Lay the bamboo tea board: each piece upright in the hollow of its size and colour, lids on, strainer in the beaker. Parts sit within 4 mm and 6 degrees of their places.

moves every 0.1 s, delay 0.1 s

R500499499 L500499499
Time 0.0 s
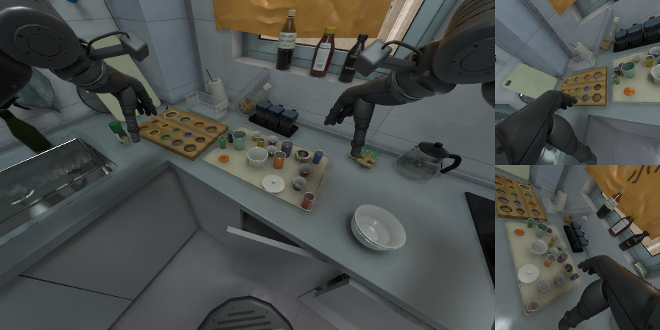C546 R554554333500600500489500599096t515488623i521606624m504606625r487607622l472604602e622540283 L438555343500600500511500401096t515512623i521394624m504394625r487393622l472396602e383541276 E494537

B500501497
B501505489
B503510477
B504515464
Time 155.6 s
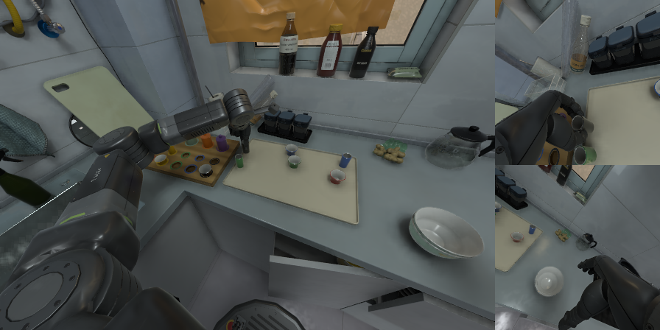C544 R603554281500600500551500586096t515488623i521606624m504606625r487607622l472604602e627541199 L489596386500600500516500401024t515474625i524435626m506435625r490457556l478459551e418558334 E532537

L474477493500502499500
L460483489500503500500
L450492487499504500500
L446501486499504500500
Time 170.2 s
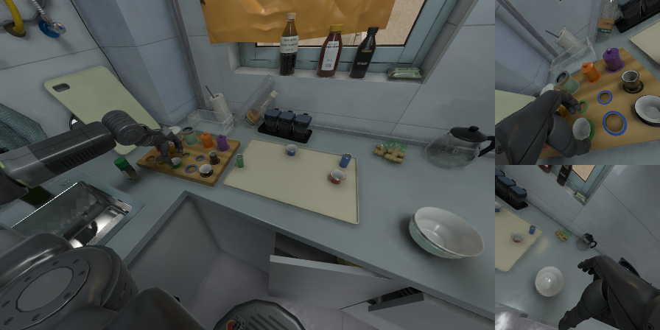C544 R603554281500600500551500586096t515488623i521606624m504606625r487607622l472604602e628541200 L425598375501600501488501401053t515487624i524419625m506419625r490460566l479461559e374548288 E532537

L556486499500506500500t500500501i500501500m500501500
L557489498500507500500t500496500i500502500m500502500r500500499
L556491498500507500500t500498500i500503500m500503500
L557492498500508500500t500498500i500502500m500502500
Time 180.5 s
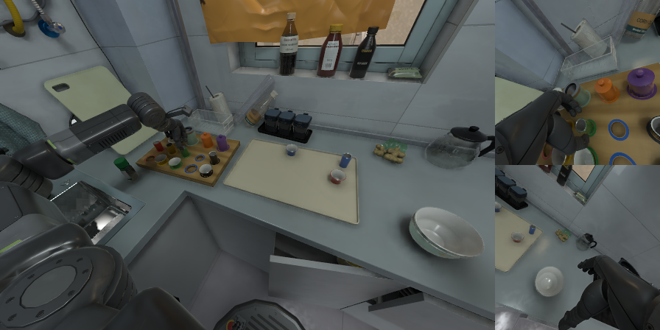C544 R603554281500600500551500586096t515488623i521606624m504606625r487607622l472604602e628541200 L429593388500600500514500401049t515485624i523421625m506421625r490460566l478461559e382552304 E532537

L553491484500507500500
L555494483500508500500e516503523
L556496483500509500500
L556497484500509500500
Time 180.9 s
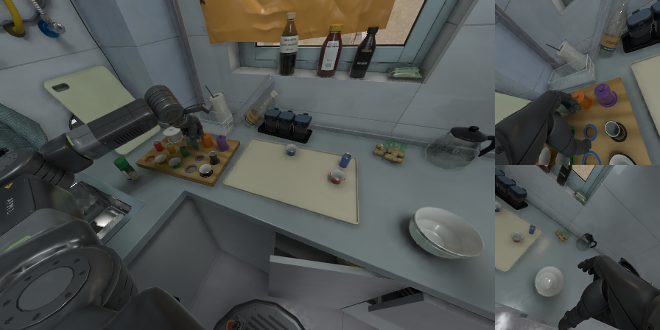C544 R603554281500600500551500586096t515488623i521606624m504606625r487607622l472604602e628541200 L450590382499600500504500400060t515491624i523416625m506416625r490460566l478461559e389554313 E532537

L555500483500509500500
L555500483500509500500
L555500483500509499500e530503525
L556500483500510499500e533502525
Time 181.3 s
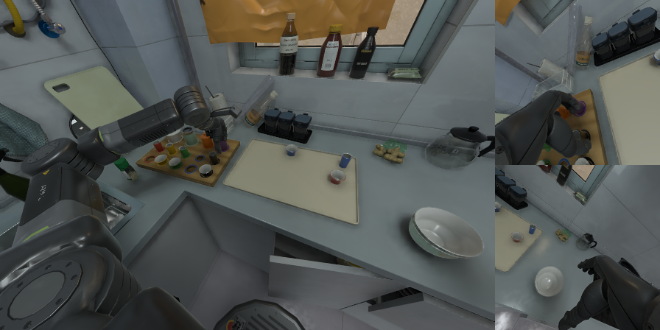C544 R603554281500600500551500586096t515488623i521606624m504606625r487607622l472604602e628541200 L473590376499600500491500400060t515491624i523416625m506416625r490460566l478461559e400556323 E532537

L554500484500510500500e536502524
L555501483500510500500e538503523
L555500483500510500500
L554501483500510499500
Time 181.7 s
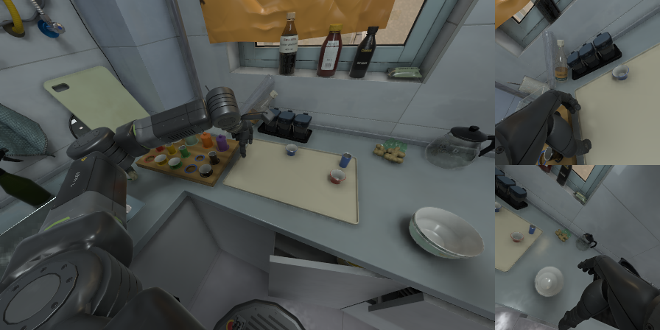C544 R603554281500600500551500586096t515488623i521606624m504606625r487607622l472604602e628541199 L496591369499600500477500403060t515491624i523416625m506416625r490460566l478461559e416557333 E532537

L554500484500510499500
L554501483500510499500
L555501483500510500500e547500511
L555502483500509500500e548499509
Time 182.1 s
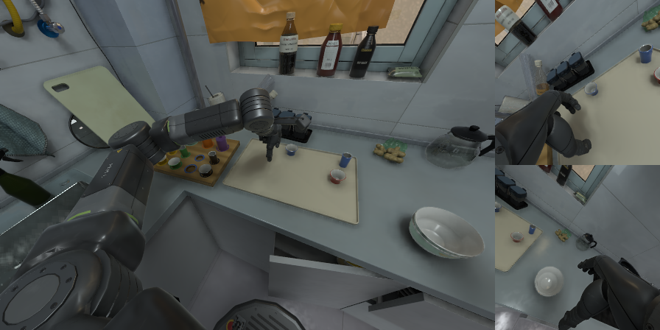C544 R603554281500600500551500586096t515488623i521606624m504606625r487607622l472604602e627540199 L519591363500600500463500407060t515491624i523416625m506416625r490460566l478461559e434558339 E532537

L555501484501509499500e548499506
L555503483500509499500
L554502484500508499500
L554505483500508500500
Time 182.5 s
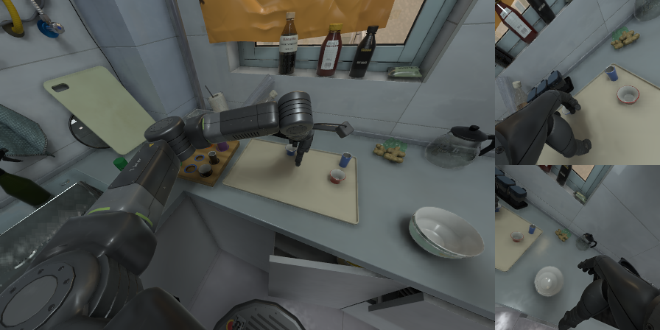C545 R603554281500600500551500586096t515488623i521606624m504606625r487607622l472604602e627541199 L542593356500600500451500413060t515491624i523416625m506416625r490460566l478461559e454558341 E532537

L552507484501507500500
L546509486501506499500e541502492
L535512489500505499500
L521512493
